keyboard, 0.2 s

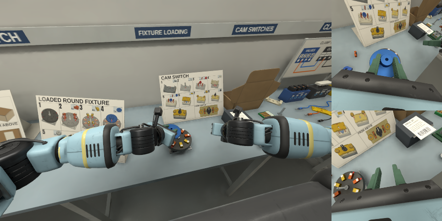R 256 443 387, 14 72 68, 98 -1 -19, 32. L 23 419 370, 45 56 70, 84 1 -54, 33. Base. Head -12 40. Camera 574, 0 64 77, 100 0 0

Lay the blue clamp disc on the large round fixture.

L> d18 f21 w6 i1 e1 l1 x33
